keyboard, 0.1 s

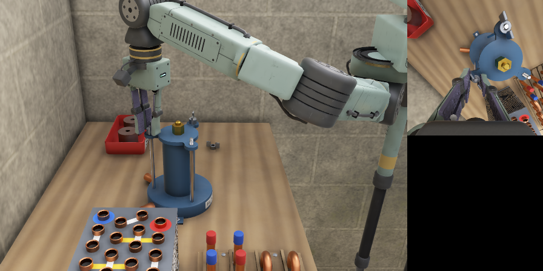R -115 381 806, -1 100 0, 83 1 -56, 21. Base. Camera 568, 0 45 89, 100 0 0

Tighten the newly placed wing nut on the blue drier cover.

> e5 x2
